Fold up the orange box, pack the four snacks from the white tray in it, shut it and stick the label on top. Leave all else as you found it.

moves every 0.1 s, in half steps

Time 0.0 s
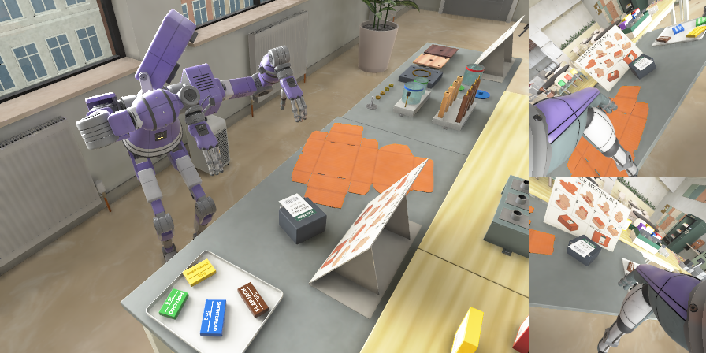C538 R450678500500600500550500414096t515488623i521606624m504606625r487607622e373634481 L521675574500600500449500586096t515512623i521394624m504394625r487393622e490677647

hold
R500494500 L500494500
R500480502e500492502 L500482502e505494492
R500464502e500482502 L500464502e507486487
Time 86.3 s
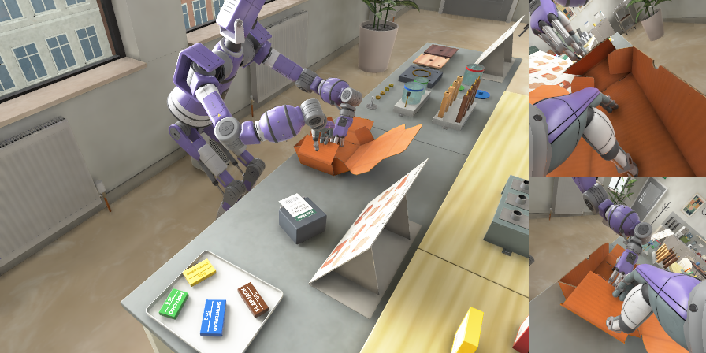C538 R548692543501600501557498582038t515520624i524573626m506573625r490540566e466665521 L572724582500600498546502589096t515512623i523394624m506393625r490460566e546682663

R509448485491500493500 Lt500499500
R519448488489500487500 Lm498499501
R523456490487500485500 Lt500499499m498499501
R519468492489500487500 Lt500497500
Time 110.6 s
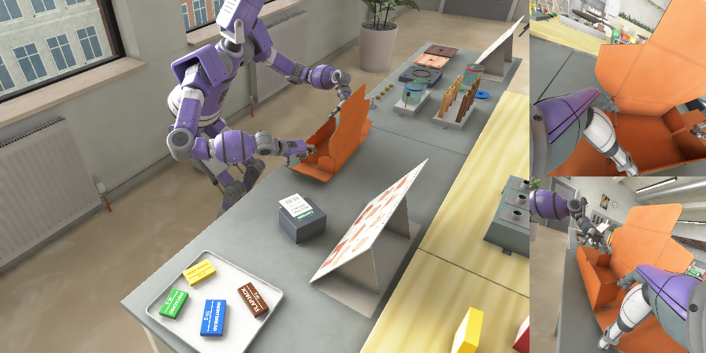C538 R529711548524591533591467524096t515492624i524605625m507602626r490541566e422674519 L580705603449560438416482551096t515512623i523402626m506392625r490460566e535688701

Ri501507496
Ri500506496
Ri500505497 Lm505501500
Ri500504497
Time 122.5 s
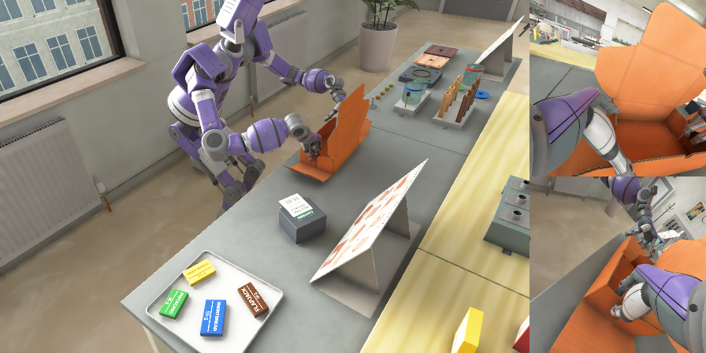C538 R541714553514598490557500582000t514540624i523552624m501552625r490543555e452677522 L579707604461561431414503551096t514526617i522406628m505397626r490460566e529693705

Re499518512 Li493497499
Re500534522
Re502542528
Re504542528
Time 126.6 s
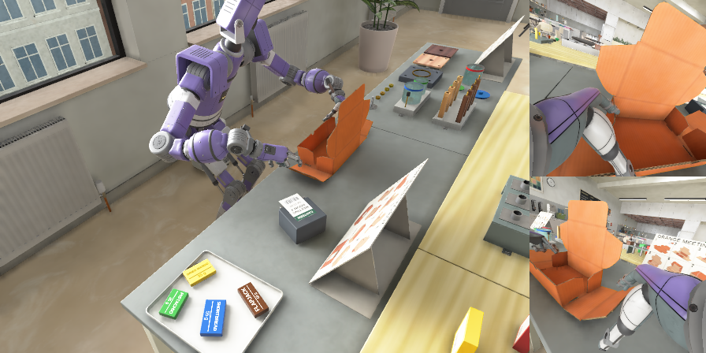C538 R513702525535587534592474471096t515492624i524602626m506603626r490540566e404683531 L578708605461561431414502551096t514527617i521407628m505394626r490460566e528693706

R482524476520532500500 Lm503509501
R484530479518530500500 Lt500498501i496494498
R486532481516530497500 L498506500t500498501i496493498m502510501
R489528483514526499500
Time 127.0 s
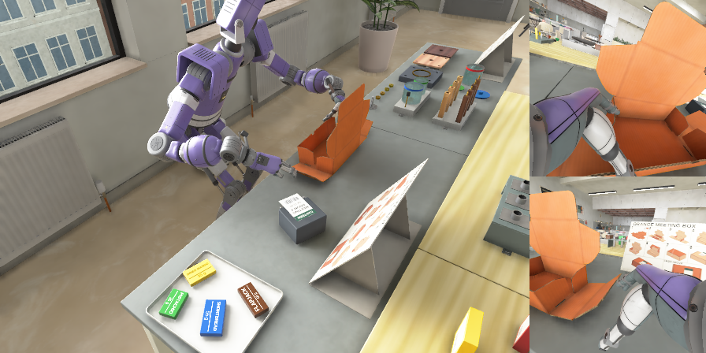C538 R510708521545582537582479447096t515492624i524602626m506603626r490540566e399688538 L578708605461561431414502551096t514526617i521408628m505394626r490460566e528693706

R493518489512518501500 Lm502510501
R495510493506510501500 Lt500498501i497492498m503511501
R498506498
hold
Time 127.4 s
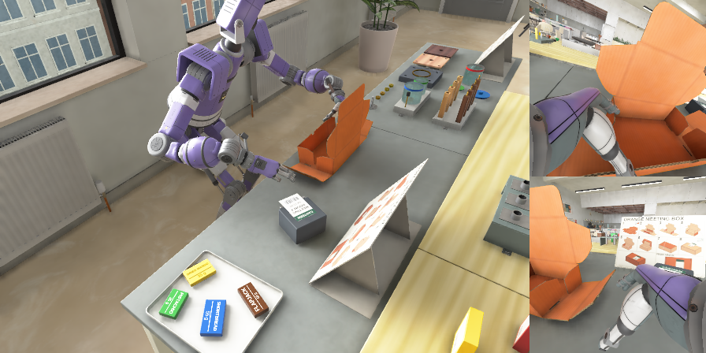C538 R509710519547580537579481442096t515492624i524602626m506603626r490540566e398690541 L578708605461561431414502551096t514526617i522407628m505395626r490460566e528693707

R502500500500500500500 Li496492498m502511502
hold
R502506502
R505514508500502500500 Lt499498501i496491498m502512502
R513526517 L500508498m502512501
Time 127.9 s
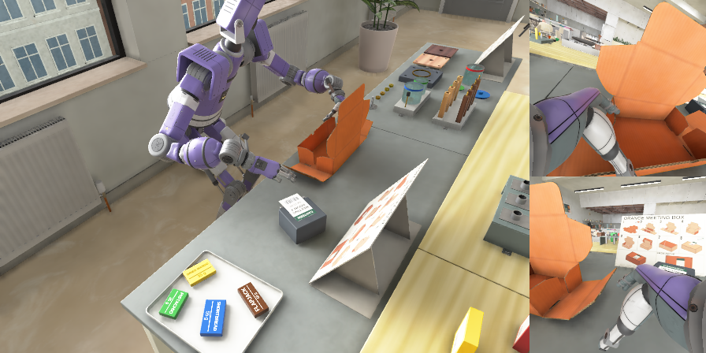C538 R510712521547580537578481441096t515492624i524602626m506603626r490540566e398691542 L578708605461561431414502551096t514526617i522407628m505396627r490460566e528693707

R518536526502502502500
R523538532502502504500
R529532539501500506500 L502510498i496491498
R531522541497500508500
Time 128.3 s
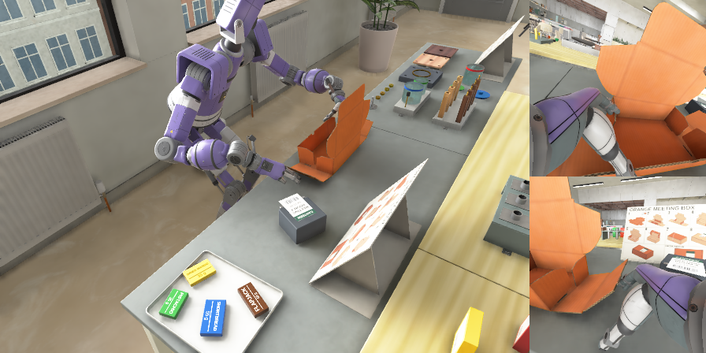C538 R515719528545581537579484440096t515492624i524602626m506603626r490540566e402696545 L578708605461561431414503551096t514526617i522407628m505398626r490460566e528693706

R527508536491502507500
R521498530487504509500 Lt499499500i495491497
R516490523481504508500 Li495490497m502509501
R514480519477504510500
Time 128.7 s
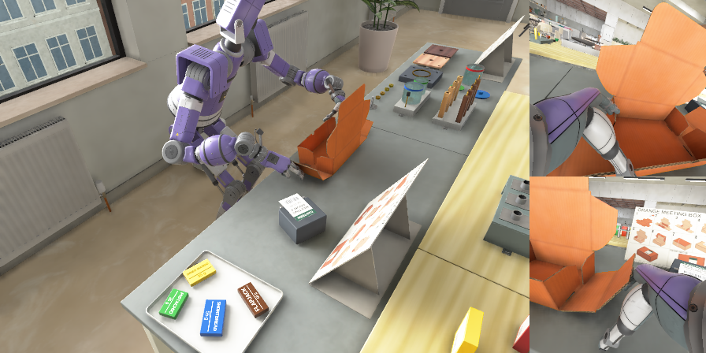C538 R519719534540588526578482440096t515491624i524602626m506603626r490540566e408701547 L578708605461561431414503551096t514527616i522407627m505398626r490460566e528693706

R516470521473506512500 Lm503508501
R520464526475506514500 Lt499498501
R521458530479504512500
R525458532483500511500 Li494490497m502507502
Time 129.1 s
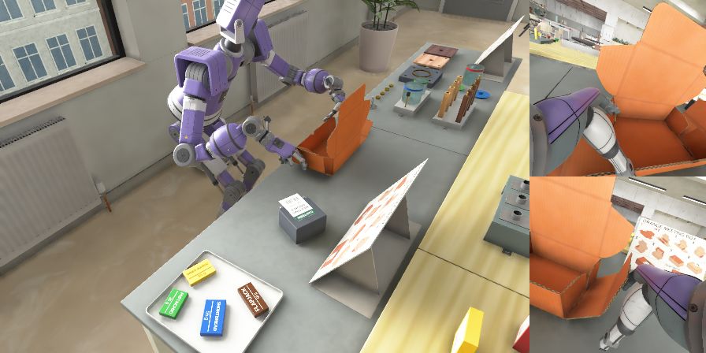C538 R523710539533594509577479440096t515491624i524602626m506603626r490540566e418704547 L578708605461561431414503551096t514527616i522406627m506398626r490460566e528693706

R527462534489496507500 Li494491497
R531468537493492505500 Li494492497
R533472541494486503500 Lt499498502i494494498
R533480541496480502500 Li494495499
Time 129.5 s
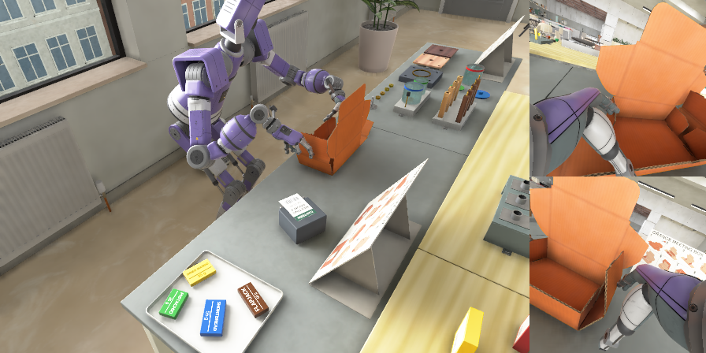C538 R529704547529596505582478448096t515491624i523602626m506603626r490540566e432705545 L578708605461561431414503551096t514525618i522405627m505397627r490460566e528693706

R535488541498476502500i501501499 Li494498499
R531496533496474500500i501501499 Li494499499m503507500
R524500520492472495500i501501499 Lt499500500i493500499
R512506505491472491500i502503498 Li493501500
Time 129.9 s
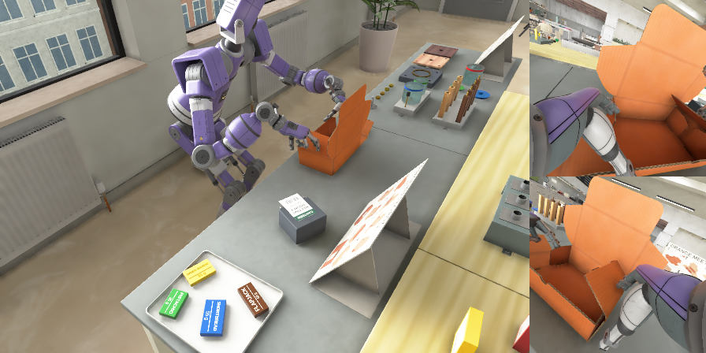C538 R534702553529595506590474466095t515492624i522599626m506603626r490540566e437704543 L578708605461561431414503551096t514525618i522406627m506398627r490460566e528693706

R505508494489470489500i502505497 Li493503500
R501508486487470487500i503507497 Li493505501m502505501
R501510484485468487500i503508496 Lt499501499i494506501
R499510484485468487500i502509496 Li494506501
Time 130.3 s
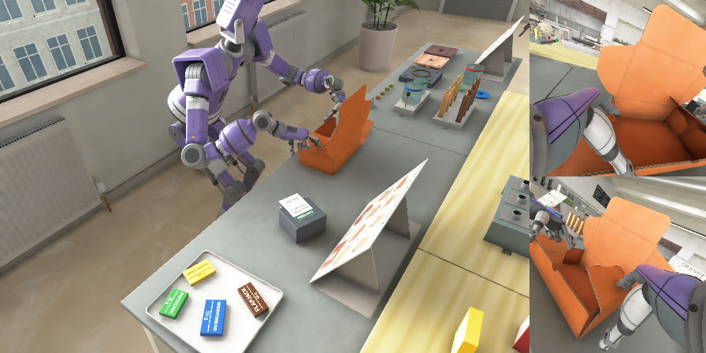C538 R535704550537593504592463490096t515492624i524602626m506603626r490540566e428700538 L578708605461561431414503551096t514526617i520410628m506398627r490460566e528693706

R499508484487470487500i502509495 Lt499501499i495504500m502504501
R501506488489476489500i501509495 Li496501499
R501504490493482493500i500504497 Li496499499
R501502492494490495500i499496502 Li497494499
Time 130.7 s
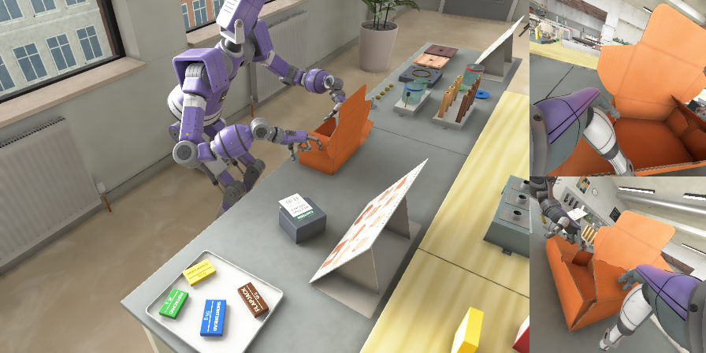C538 R535705548543590504590457508096t515492624i525610621m506603626r490540566e422694533 L578708605461561431414503551096t514527616i519416629m507398627r490460566e528693706

R500502496498496498500i498493504 Lt499498501i497492498m501503500
Ri499493504 Li498490498
Ri499495502 Li498489497m501503500
Ri500495502 Lt500498501i498487497
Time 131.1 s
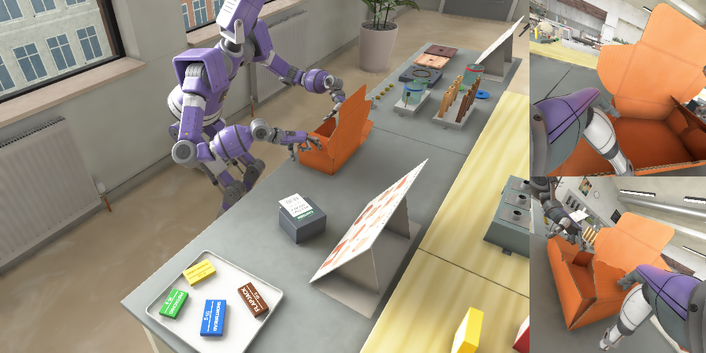C538 R535705548544590504589456509096t515492624i523603625m506603626r490540566e422693532 L578708605461561431414502551096t513527616i519414629m507397626r490460566e528693706

Ri500496501 Li499486497m500503501
Ri500497501 Lt500497502i499485497m500503501
Li500485497
Li499487497
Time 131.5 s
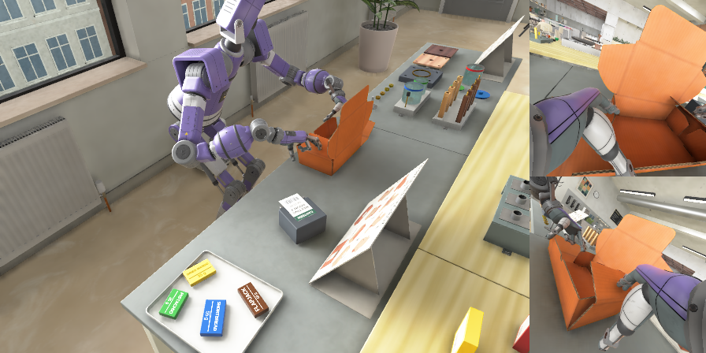C538 R535705548544590504589456509096t515491624i523602626m506603626r490540566e422693532 L578708605461561431414502551096t514525618i522406627m506395626r490460566e528693706

Ri501498500 Li499489497
hold
Li497493498m500506501
Lt500501499
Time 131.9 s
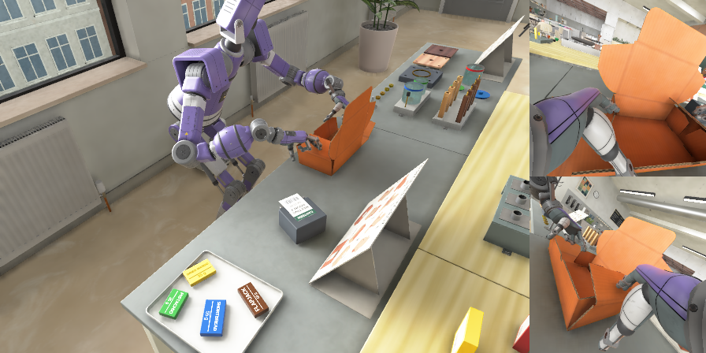C538 R535705548544590504589456509094t515491624i523598626m506603626r490540566e422693532 L578708605461561431414502551096t514525618i523402627m505395626r490460566e528693706

Ri501502499 Li496495498m500507500
Ri502503498 Li496496499
Ri502504498 Li496497499m501506501
R504502502500498500500t500507501i501502498m500496500 Li495498499
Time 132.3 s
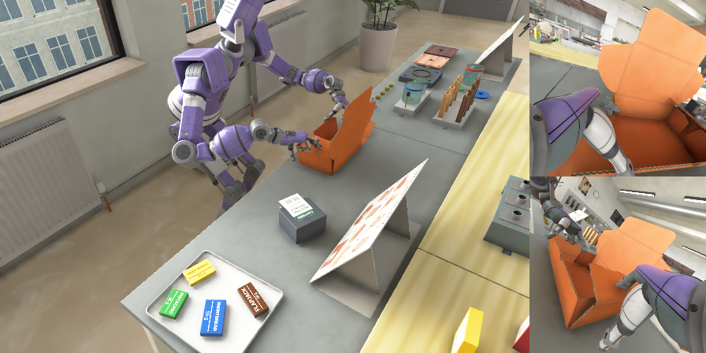C538 R535705548544590504589456509095t515491624i524599626m506603626r490540566e422693532 L578708605461561431414503551096t513527616i523403627m505398626r490460566e528693706

R508504503498494498500t500513501i500496499m500491500
R514506505496490498500t500514501i500493499m500489500 Li495498499m502504501
R516508505496486498500t500511500m500489500 Lt500499501i495498499
R518508506496482498500t500510500i500491500m500488500 Li495499499m502502500
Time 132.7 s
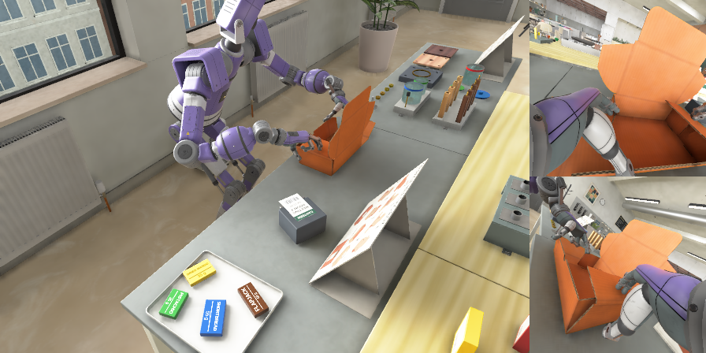C538 R538706549545589506587454517071t515507625i523593625m506592625r490540566e423692531 L578708605461561431414502551096t514526617i523404627m504399627r490460566e528693706

R518510504496480498500t500511500i500488500m501488500 Li495500499m503502500
R516510503498484496500t500504500i500489500m501488500 Li495501500m503501500
R510510503499492494500t500502500i500490500m501489500 Li495504501
R506510503499496494500t500502500i500496500m500495500 Li494506501m503500500
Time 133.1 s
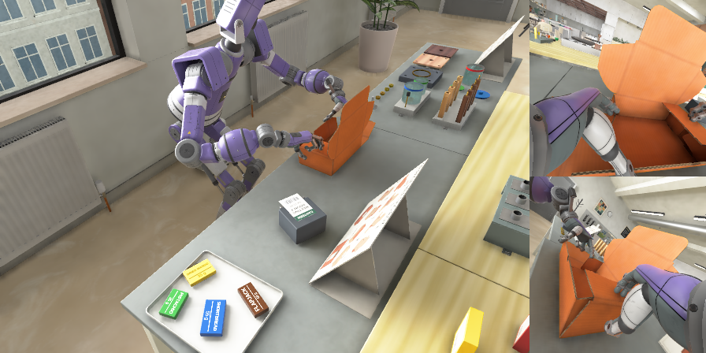C538 R541706550550586509583450526055t515513625i523582626m506584626r490540566e425690529 L578708605461561431414502551096t514526617i522406627m505400626r490460566e528693706

R504510502501498492500i500495500m500495500 Li495507501m503499500
R504510502501498492500i500501500m500500499 Li495506500m503498500
R506510501499498490500t501505499i500497499m500496499 Li496504500
R506508503499498488500r500500498 Li497503500m503497500
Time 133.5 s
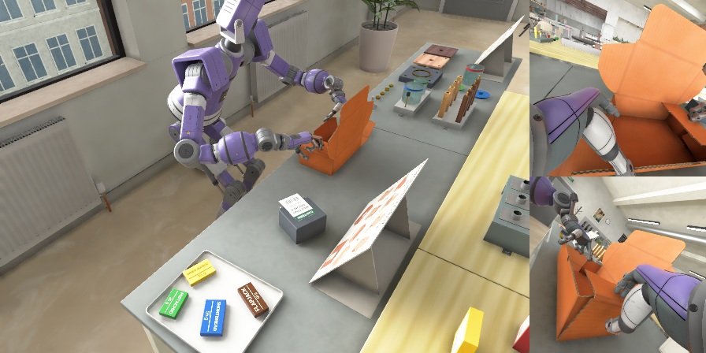C538 R542707550557582510578443527049t515517624i523581625m506581625r490540566e424691530 L578708605461561431414502551096t514526617i519413628m506399626r490460566e528693706

R506506503501496488500i500497500 Li498503501
R506506503503496488500r500500498 Lm502497501
R506504501503496486500r500500498 Li499502500
R506504501501496486500t500504500i500495500m500496500 Li499500500
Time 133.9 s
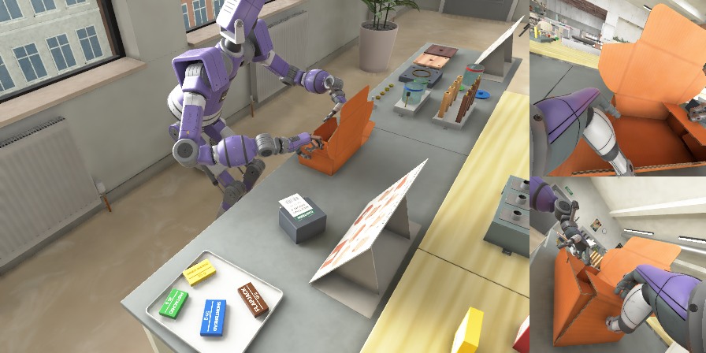C538 R543707551564575513570435528044t516520624i523579625m506579624r490540563e423690529 L578708605460561431414502551096t514526617i519416629m507396627r490460566e528693706

R506502499501496490500t499497501i500498500m500498501r500500502 Li499498500m500499500
R504502498r500500503 Li500496499
R502504498500500498500t499496500i501499500 Li500495499m499500499
Li501494499
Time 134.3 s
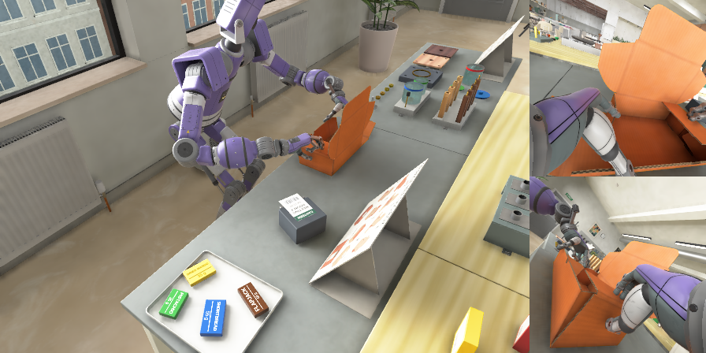C538 R544707551567573514567432529046t515517624i524578625m506578625r490540566e423688528 L578709605460561431414502551096t514526617i520416629m507395626r490460566e528693706

Rt500499500 Li501492499
Li501490498m500502500
Lt500501499i500490498m500503500
Li500491498
